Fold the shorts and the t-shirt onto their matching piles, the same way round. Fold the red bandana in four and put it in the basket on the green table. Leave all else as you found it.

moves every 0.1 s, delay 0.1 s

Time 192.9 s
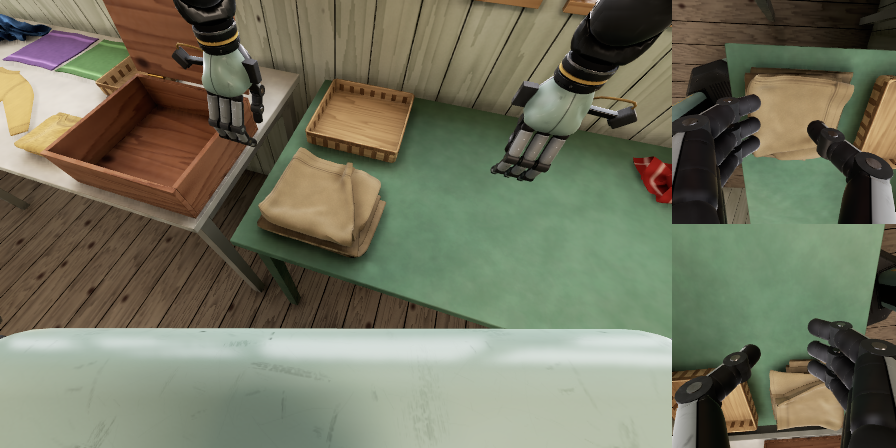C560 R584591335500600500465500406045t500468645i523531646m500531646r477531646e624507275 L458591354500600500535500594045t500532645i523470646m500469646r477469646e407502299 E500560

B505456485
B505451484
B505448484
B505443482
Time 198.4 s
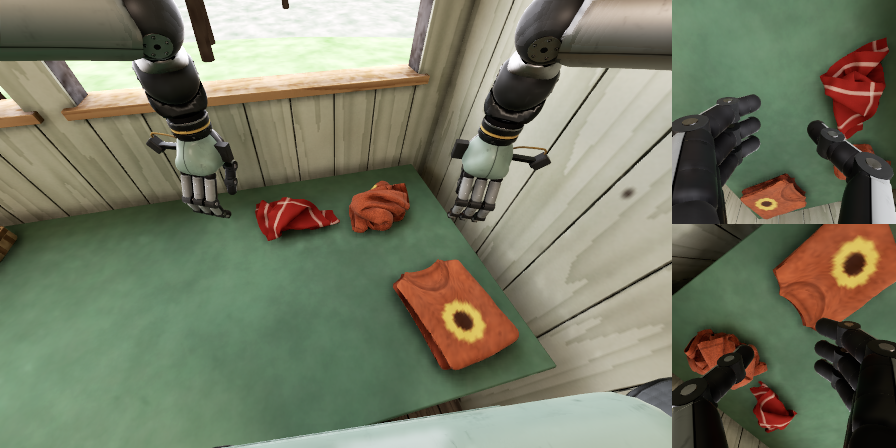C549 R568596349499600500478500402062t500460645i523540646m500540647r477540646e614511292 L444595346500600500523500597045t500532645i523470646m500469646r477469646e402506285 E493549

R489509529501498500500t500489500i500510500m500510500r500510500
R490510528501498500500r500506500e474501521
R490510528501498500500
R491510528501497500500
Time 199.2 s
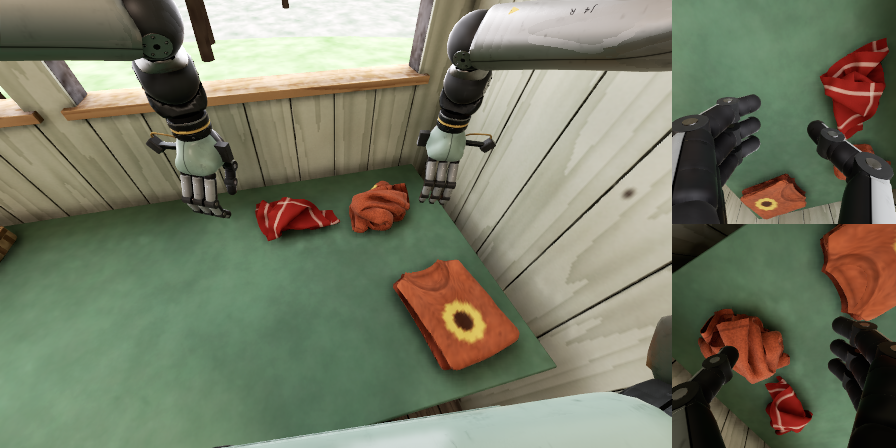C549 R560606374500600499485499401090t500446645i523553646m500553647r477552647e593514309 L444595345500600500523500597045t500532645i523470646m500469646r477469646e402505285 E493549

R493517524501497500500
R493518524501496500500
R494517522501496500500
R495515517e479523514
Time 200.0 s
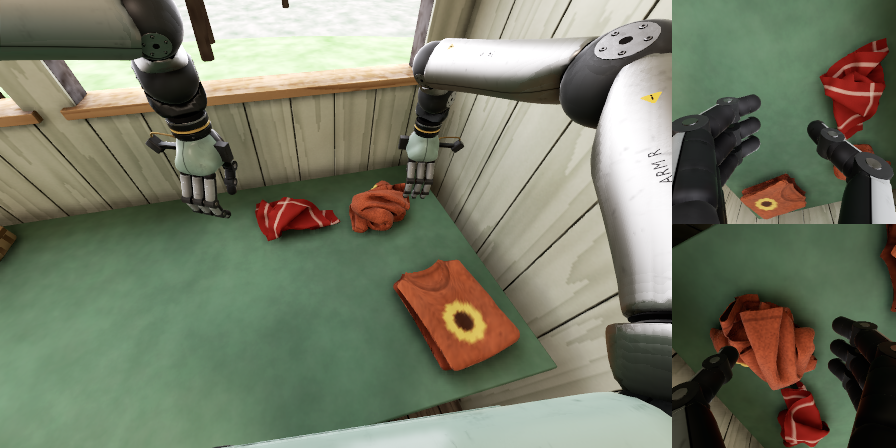C549 R555619392500600500494500400090t500445645i523553646m500553647r477552647e577529321 L444595345500600500523500597045t500532645i523470646m500469646r477469646e402505285 E493549

R500499499
hold
hold
hold
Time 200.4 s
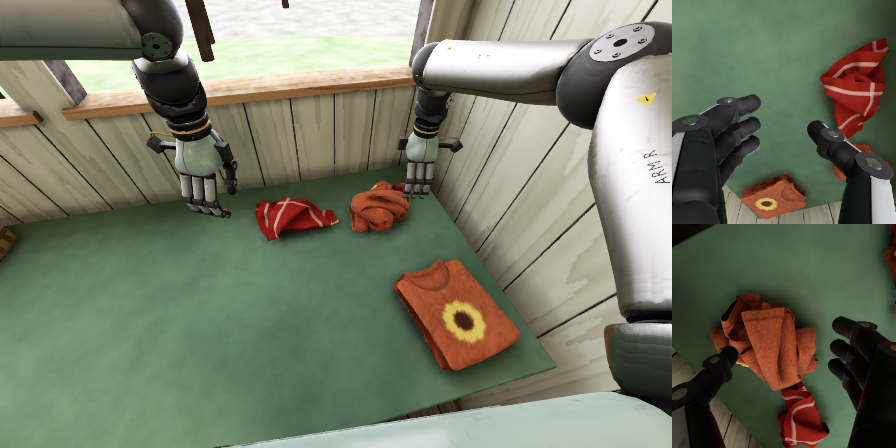C549 R555620392500600500494500400090t500445645i523553646m500553647r477552647e577529321 L444595345500600500523500597045t500532645i523470646m500469646r477469646e402505285 E493549

R500499498
R500499497
hold
hold
hold
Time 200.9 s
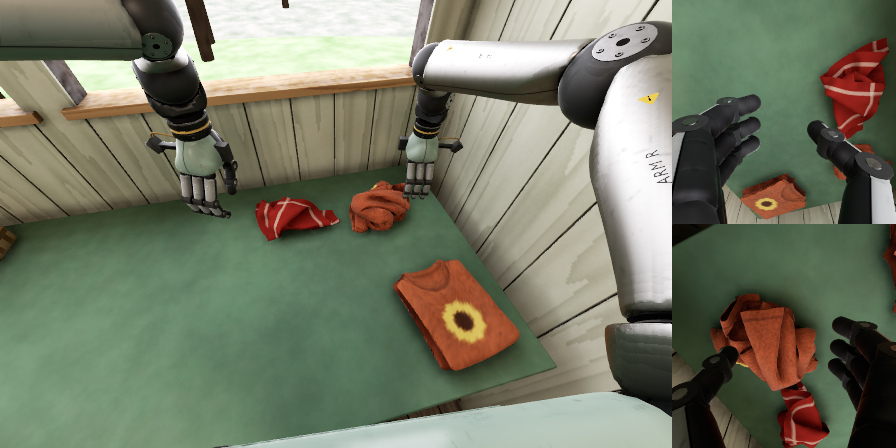C549 R555620392500600500494500400090t500445645i523553646m500553647r477552647e577529321 L444595345500600500523500597045t500532645i523470646m500469646r477469646e402505285 E493549

R500501500t500506500i500496500m500497500r500496500
R500503503500499500500t500510500i500492500m500493500r500493500
R500505507500497500500t500513500i500489500m500490500r500490500
R500506509500496500500i500488500m500488500r500489500
R500508510500496500500i500488500m500488500r500488500
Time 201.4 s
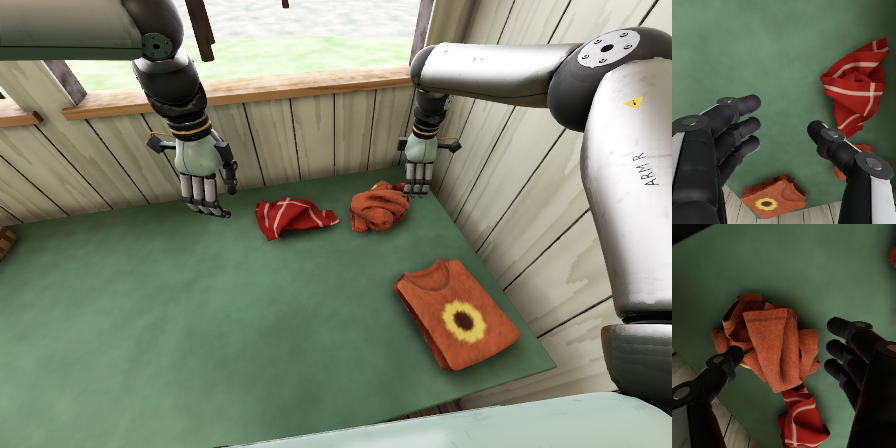C549 R555621393500600500495500400080t500451645i523548646m500549647r477548646e575531322 L444595345500600500523500597045t500532645i523470646m500469646r477469646e402505285 E493549

R500509510500496500500t500504500i500494500m500489500r500489500e477522508
R500509510500495500500t500504500i500495500m500495500r500495500e477525508
R500510509500495500500t500504500i500496500m500496500r500496500e476522506
R500511507500496500500t500505500e478519504
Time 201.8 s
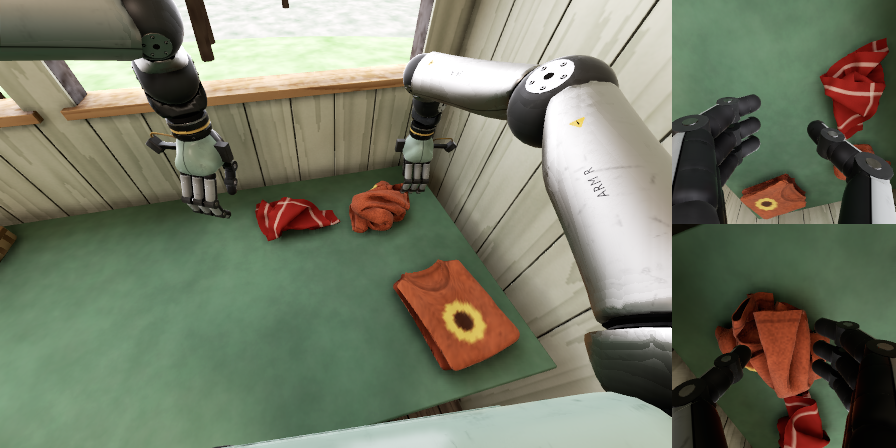C549 R555625399500600500503500400059t500459645i523537646m500535647r477535647e567538325 L444595345500600500523500597045t500532645i523470646m500469646r477469646e402505285 E493549

R500511505501495500500t500505500e483519502
R500510503501495499500t500502500e486517502
R500511501500496500500t500507499i500496499m500496499r500496499
R501512500500497500500t500501500i500500501m500499500r500499500
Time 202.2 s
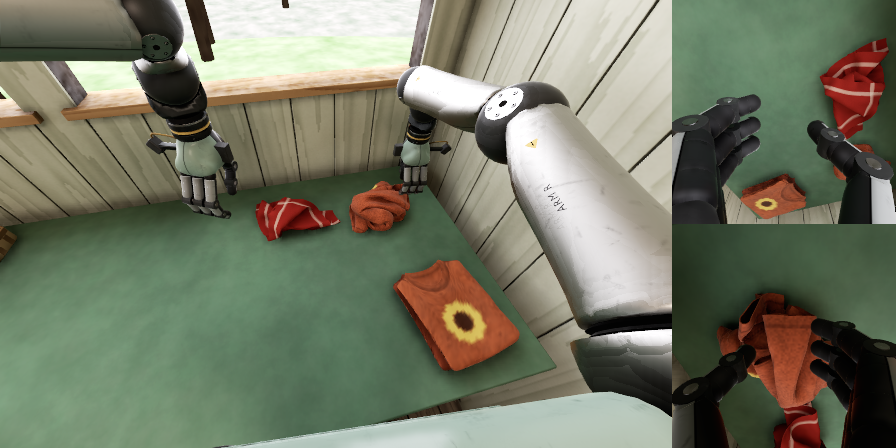C549 R555630403500600500510500401053t500463645i523534646m500534647r477533647e560545326 L444595345500600500523500597045t500532645i523470646m500469646r477469646e402506285 E493549

R502512499t500505500i500498500m500498500r500498500
R501512498t500499500i500501500m500501500r500502500
R501512498501499500500m500501500r500501500
R500513498i500501500e493518500
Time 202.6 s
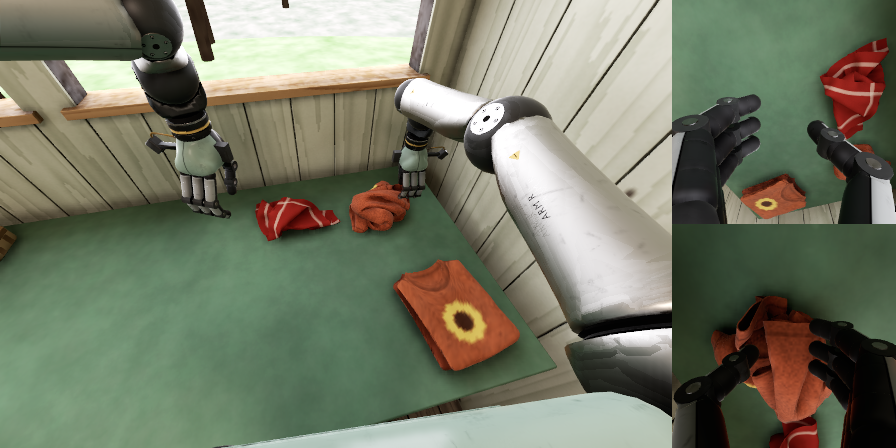C549 R555636403500600499513499401047t500467645i523532647m500532646r477532646e559549326 L444595345500600500523500597045t500532645i523470646m500469646r477469646e402505285 E493549

R501514498e490522500
R500514498e490521499
R500514497
R500513496500499500500
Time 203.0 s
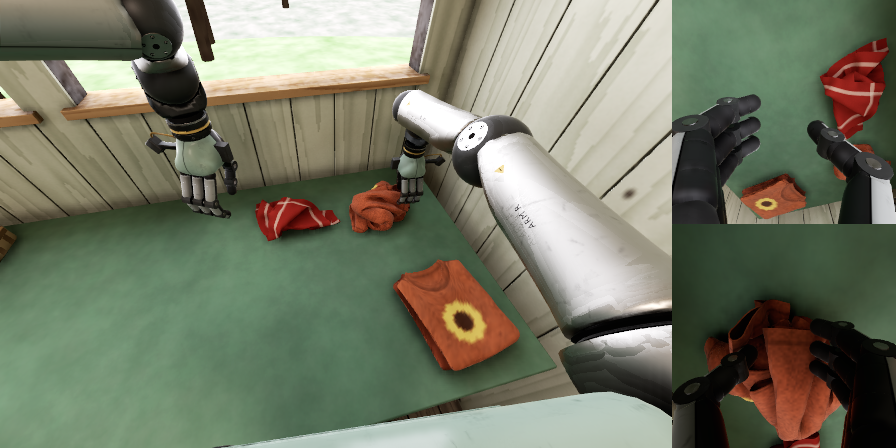C549 R555642404500600500514500401050t500465645i523533646m500533646r477532646e557556326 L444595345500600500523500597045t500532645i523470646m500469646r477469646e402505285 E493549

R501509497
R501507496e501504500
R499504496e506494500
R499501496
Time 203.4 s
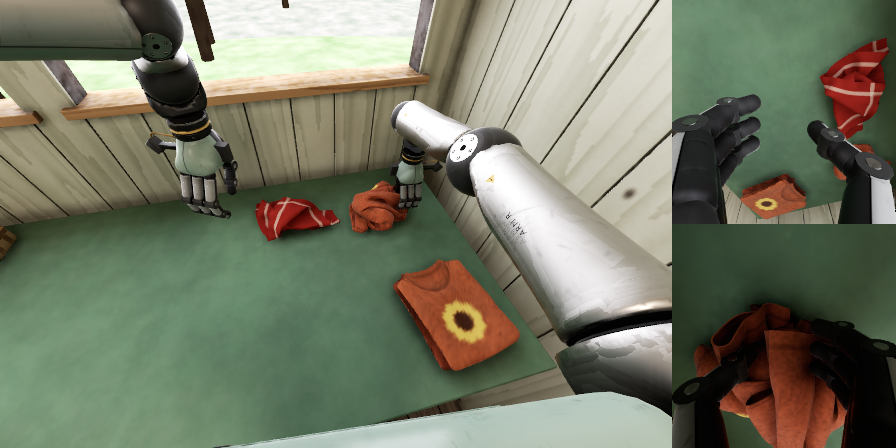C549 R555647404500600499515499401050t500465645i523533646m500533646r477532646e556558326 L444595345500600500523500597045t500532645i523470646m500469646r477469646e402505285 E493549

hold
hold
Rr500501500
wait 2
Rr500501501
Rt500501500i500498500m500499500r500499500
R501500498t500504500i500495500m500495500r500495500e494509500
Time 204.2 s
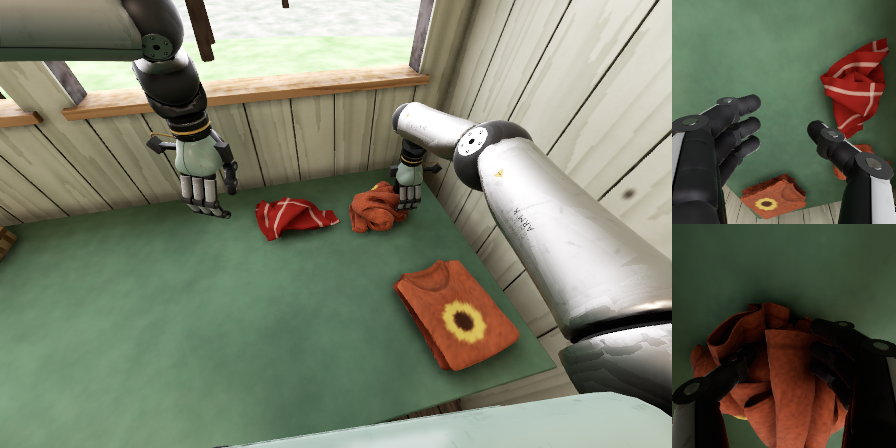C549 R555648403500600500515500401050t500465645i523533646m500533646r477533646e558557326 L444595345500600500523500597045t500532645i523470646m500469646r477469646e402506285 E493549

Re491514498
Rt500505500i500495500m500495500r500495500
R500500497t500504500i500495500m500495500r500495500e493510498
R500500497t500505500i500495500m500495500r500495500
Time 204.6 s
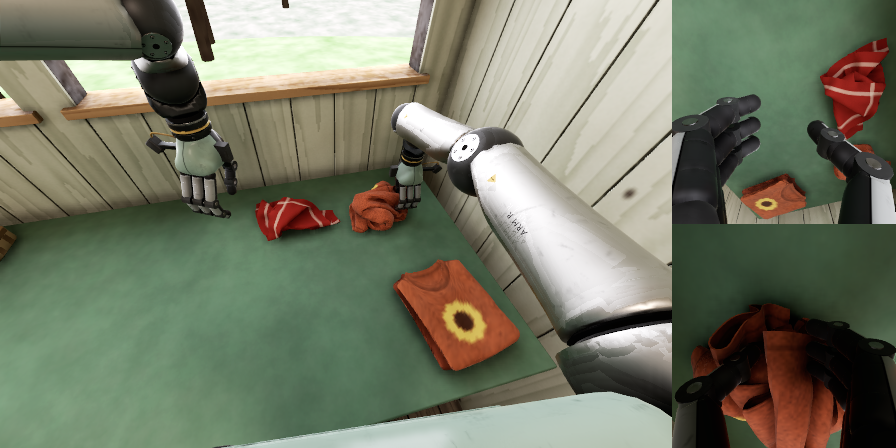C549 R555648404500600500515500401043t500468645i523528646m500528646r477529646e556559326 L444595345500600500523500597045t500532645i523470646m500469646r477469646e402505285 E493549

R499501496i500495500r500495500
Rt500505500i500495500m500496500r500495500
R501500497t500504500i500495500m500496500r500495500e495508499
R501500497t500504500i500495500m500496500r500495500e495508499
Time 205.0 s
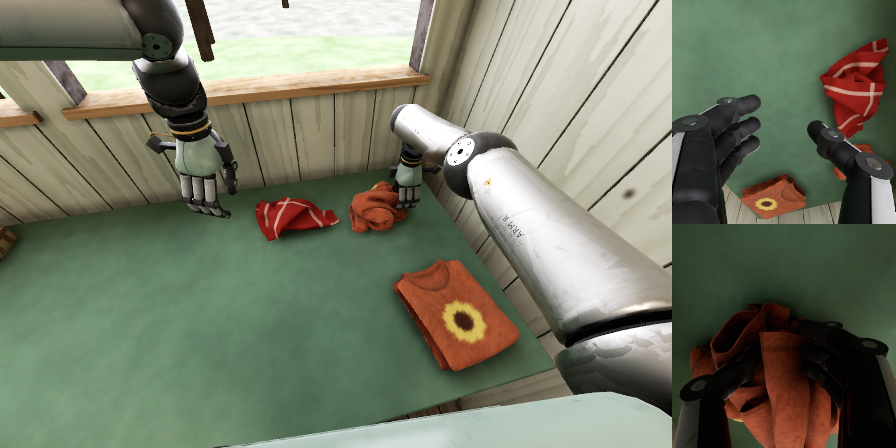C549 R555649403500600500515500401033t500473645i523523646m500524646r477524646e555560326 L444595345500600500523500597045t500532645i523470646m500469646r477469646e402505285 E493549

Rt500504500i500495500m500496500r500495500e498504499
Rt500504500i500495500m500496500r500495500
Rt500504500i500495500m500496500r500495500
Rt500504500i500495500m500496500r500495500
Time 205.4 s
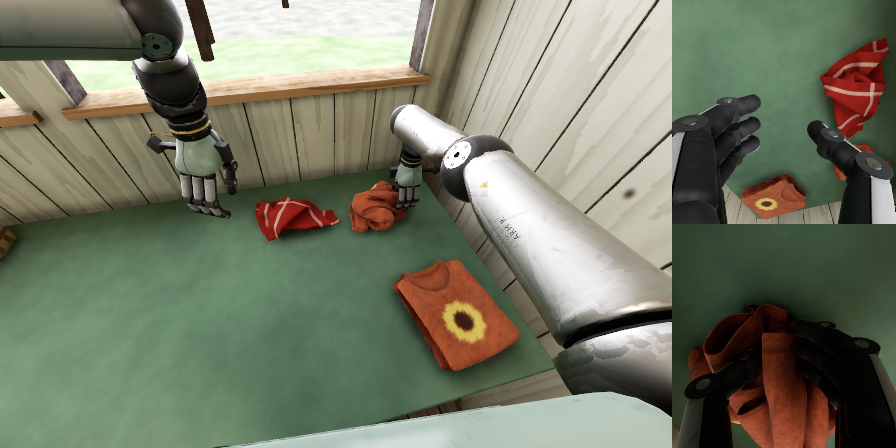C549 R555649403500600500515499401026t500476645i523518646m500520646r477520647e555562326 L444595345500600500523500597045t500532645i523470646m500469646r477469646e402505285 E493549

Rt500504500i500495500m500496500r500495500
Rt500504500i500495500m500496500r500495500
Rt500504500i500495500m500496500r500494500
Rt500504500i500495500m500496500r500494500
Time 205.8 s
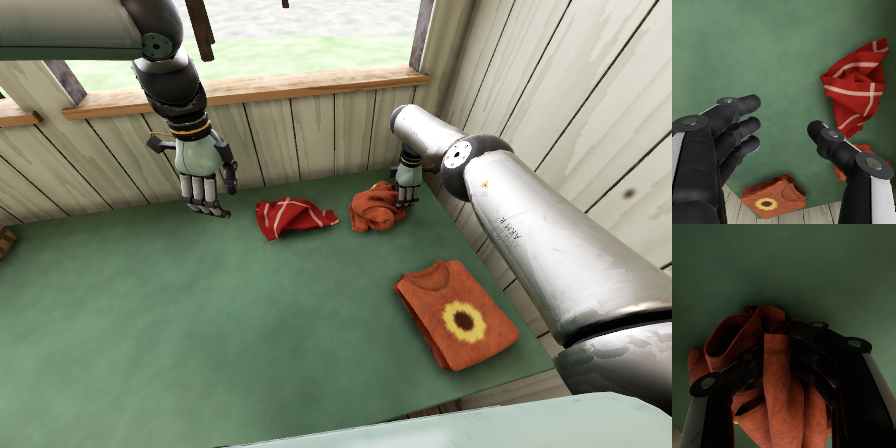C549 R555649403500600500515500401016t500481645i523512647m500515646r477514647e555562326 L444595345500600500523500597045t500532645i523470646m500469646r477469646e402505285 E493549

Rt500504500i500495500m500496500r500494499
Rt500504500i500495500m500496500r500494499
Rt500504500i500495500m500496500r500494499
Rt500504500i500495500m500495500r500495500
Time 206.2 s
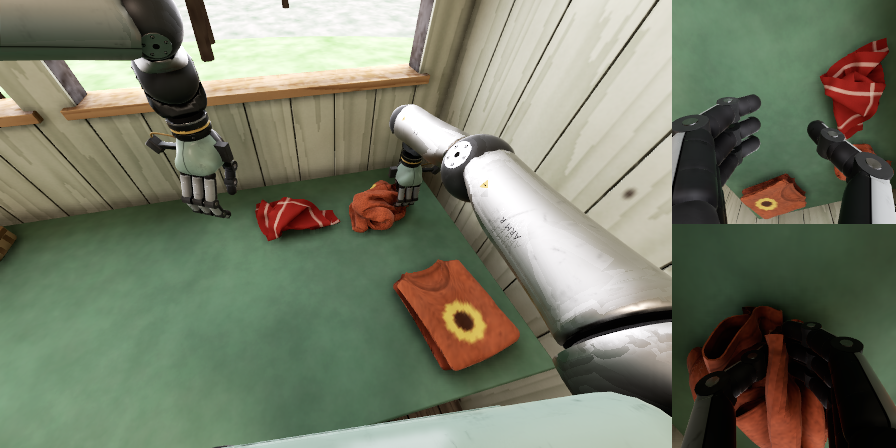C549 R555649404500600500515500401009t500485645i523507647m500511646r477509647e555562326 L444595345500600500523500597045t500532645i523470646m500469646r477469646e402505285 E493549

Rt500505500i500495500m500495500r500495500
Rt500505500m500495500r500495500
Rt500506500m500494500r500494500
Rt500502499m500493499r500495499
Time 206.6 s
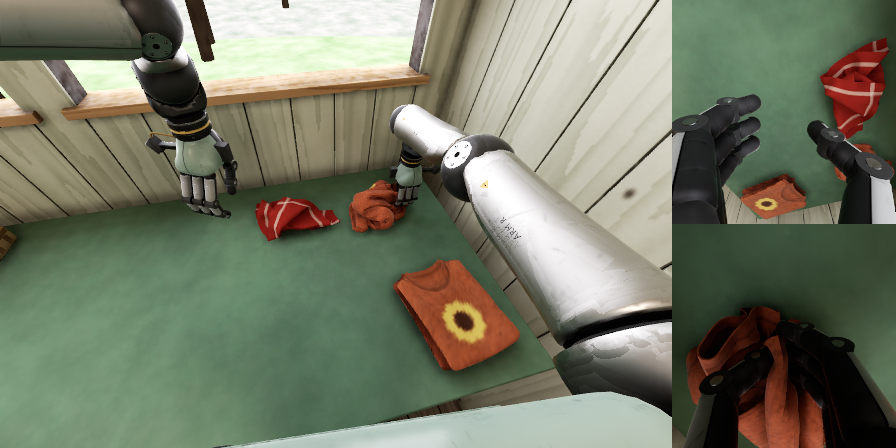C549 R555649404500600500515500401003t500487646i523502647m500508648r477505647e555562326 L444595345500600500523500597045t500532645i523470646m500469646r477469646e402505285 E493549

Rt500507497i500497498m500494497r500495498
Rt500518491i500491496m500488494r500490495
Rt500528485i500487493m500484492r500485492
Rt500530483i500487493m500481491r500484492
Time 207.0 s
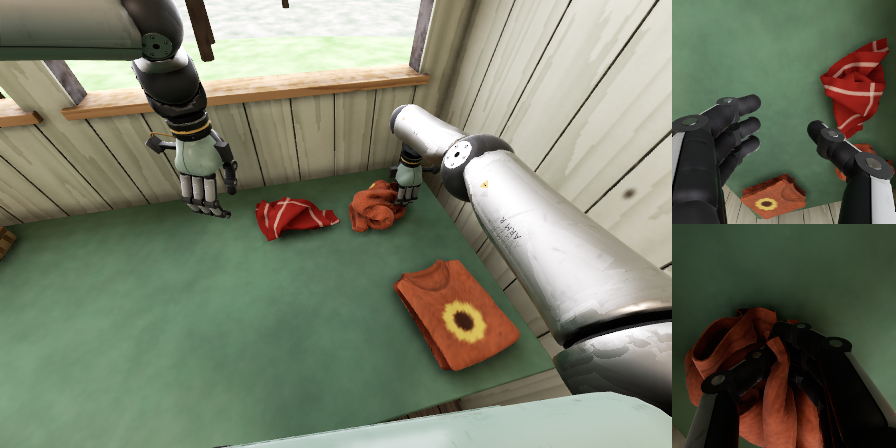C549 R555649404500600500515500401002t500489645i523497645m500508648r477501647e555562326 L444595345500600500523500597045t500532645i523470646m500469646r477469646e402505285 E493549

R501495497
R501489497r500488493e498498500
R500482497i500499500r500490494e498494499
R498477496e499488501
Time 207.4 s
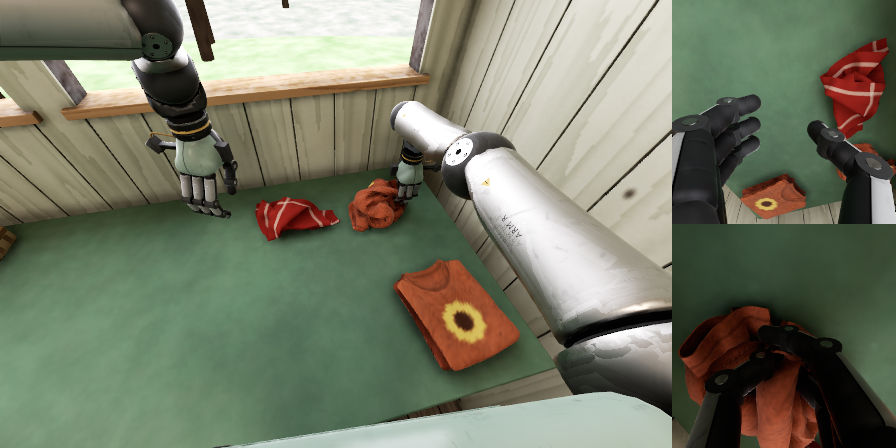C549 R555646404500600500515500401001t500492645i523486639m500511649r477496644e555560326 L444595345500600500523500597045t500532645i523470646m500469646r477469646e402505285 E493549

R497473494500501500500e501483502
R497469494
R497468493e509472500
R496469492501501500500e513472499
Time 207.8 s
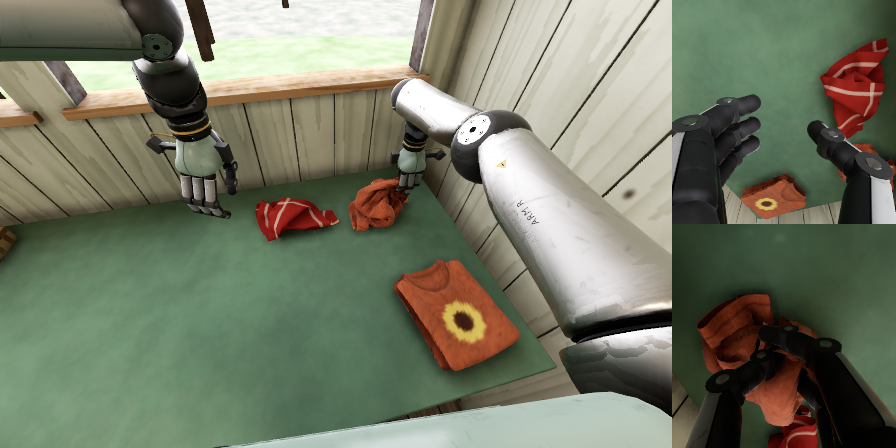C549 R554634403500600500514500401000t500493644i523487640m500511649r477495644e556553326 L444595345500600500523500597045t500532645i523470646m500469646r477469646e402505285 E493549

R496468492502501501500e513475497
R495469492502500501500e512478497
R494469491502500501500e512479496
R493469490502500501500
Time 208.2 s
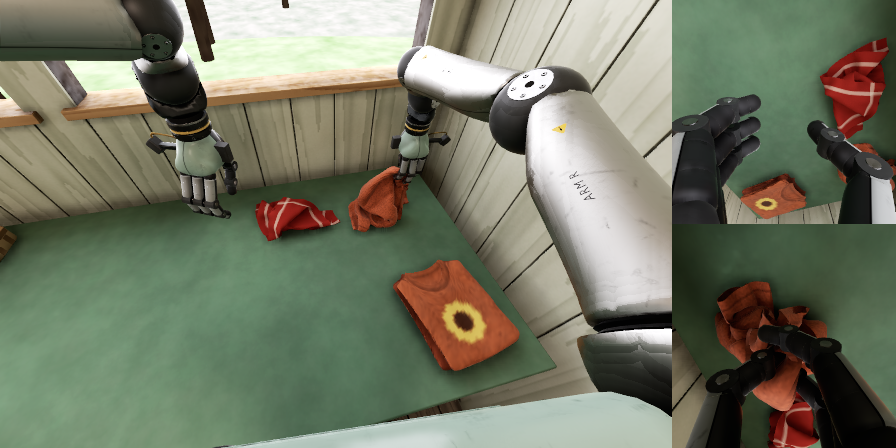C549 R551621401500600503514503401000t500494644i523487640m500512649r477494643e564540325 L444595345500600500523500597045t500532645i523470646m500469646r477469646e402505285 E493549

R493469490
R492470491502500500500
R491470491502500501500e504478493
R492470491502500501500
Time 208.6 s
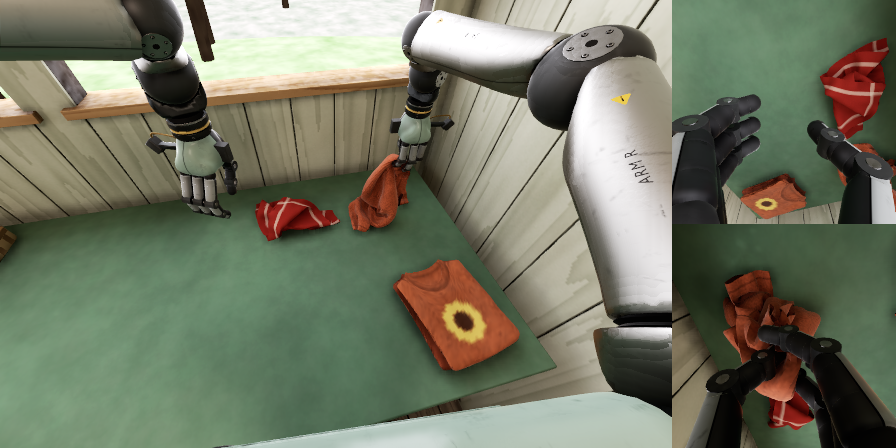C549 R548608398499600506514506401000t500494644i523487640m500512649r477493643e570530322 L444595345500600500523500597045t500532645i523470646m500469646r477469646e402505285 E493549

R493469491502500501500
R492469491502500501500e499480492
R493469492e495480491
R494470493502500500500
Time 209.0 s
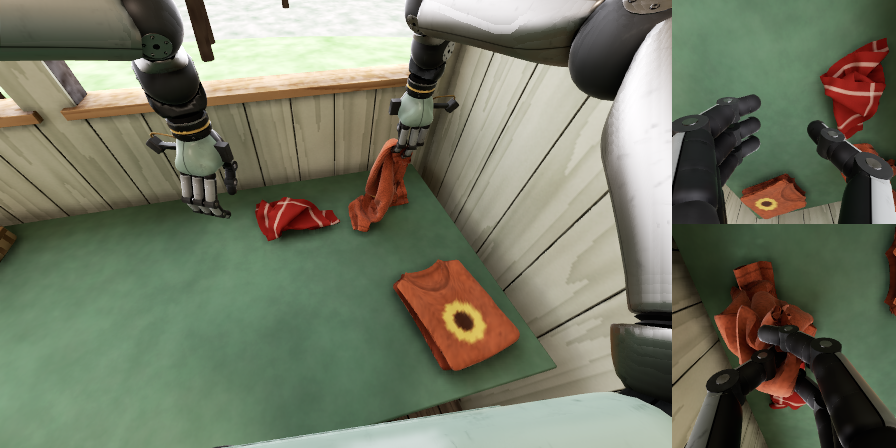C549 R545595395497600509514509401000t500494644i523487640m500512649r477493643e572519318 L444595345500600500523500597045t500532645i523470646m500469646r477469646e402505285 E493549

R494469493503500501500
R495469493504500501500e501481489
R496469493504500501500e500480488
R496468493504500501500e499483490
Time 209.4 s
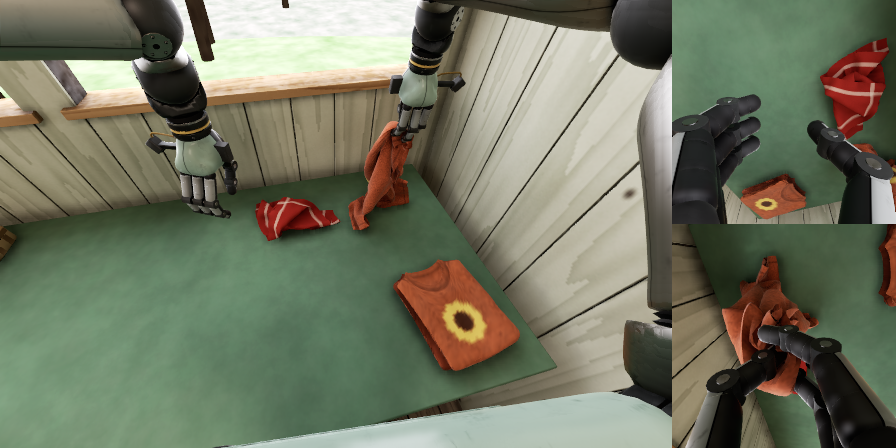C549 R542581393497599514514514402000t500495644i523487640m500512649r477493643e574511313 L444595345500600500523501597045t500532645i523470646m500469646r477469646e402505285 E493549

R495468494504500502500
R495468494504500501500
R495469494504500501500m500476489e496485490
R495469494504500501500e495483488
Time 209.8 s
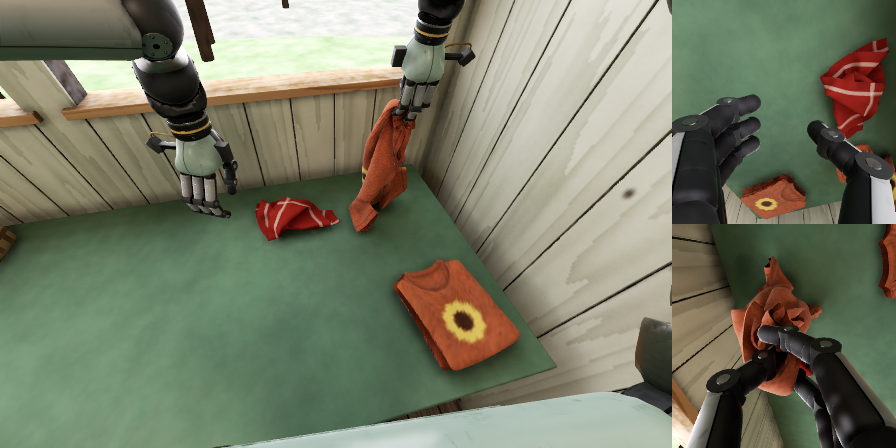C549 R540568391495598519513520403000t500495644i523487640m500512649r477493643e575503308 L444595345500600500523500597045t500532645i523470646m500469646r477469646e402505285 E493549

R496468494504500501500e495484488
R497469494504500501500
R497472495504500501500
R497475496503500501500
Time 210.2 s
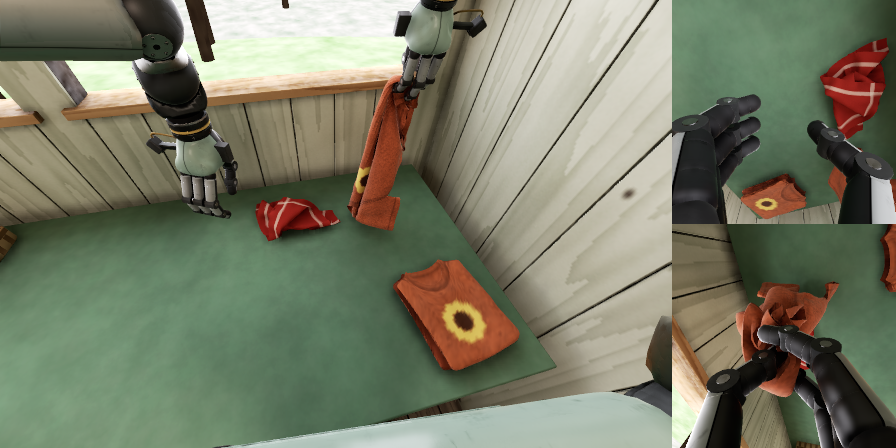C549 R538555389494596525513526404000t500495643i523487640m500512649r477493643e575496303 L444595345500600500523500597045t500532645i523470646m500469646r477469646e402506285 E493549

R498481497502500501500
R499486498502500501500
R500492498
hold
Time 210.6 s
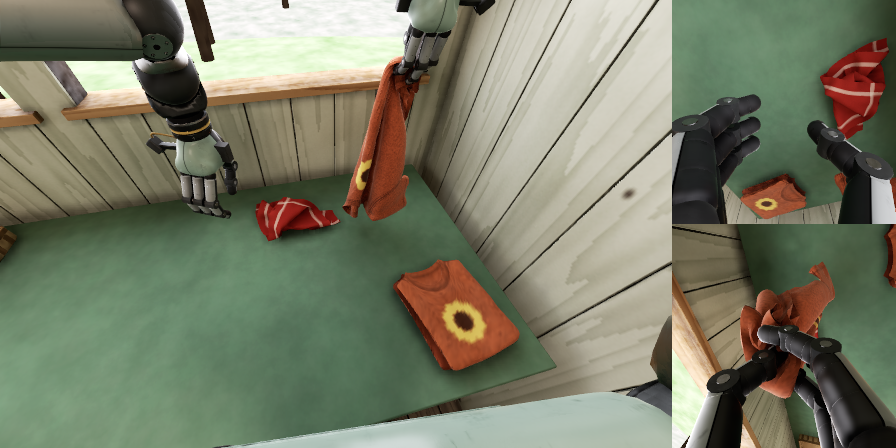C549 R537548388492596528513529405000t500495643i523487640m500512649r477493643e574493300 L444595345500600500523500597045t500532645i523470646m500469646r477469646e402506285 E493549

R500499498
hold
hold
R500498498 L500498499
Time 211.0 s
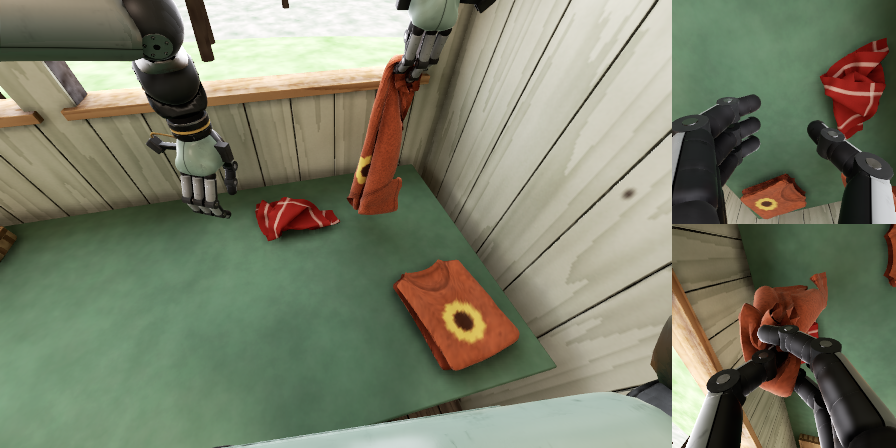C549 R537547388492596528513529405000t500495643i523487640m500512649r477493643e574493300 L444595345500600500523500597045t500532645i523470646m500469646r477469646e402506285 E493549

R500494498e496496502 L500494499e502496502
R501488499e497490502 L500489498e501490502
R500483498e497485502 L500483498e501485502
R500479498e496482502 L500479498e502482502
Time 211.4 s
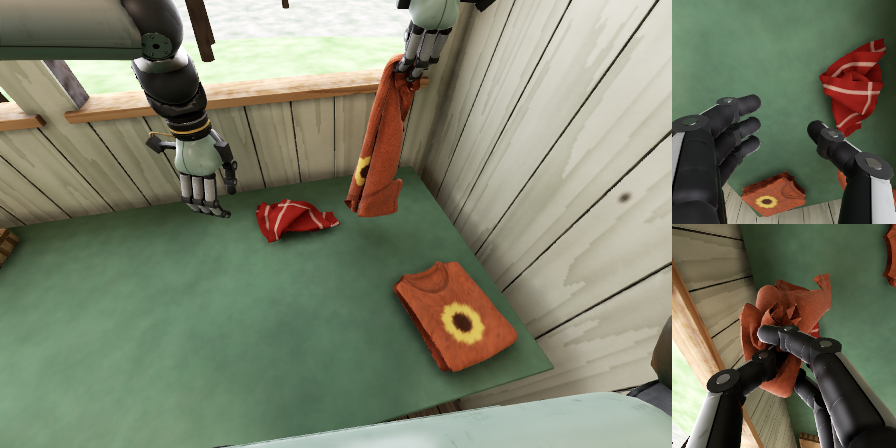C549 R537547388492596528513529405000t500495643i523487640m500512649r477493643e573494299 L444595345500600500523500597045t500532645i523470646m500469646r477469646e402506285 E493549

R500475498e494481502 L500475499e503479501
R500474498e493480502 L500474499e503478501
R500477498e495481502 L500477499e503480502
R501479499e496482503 L500478499e502481502
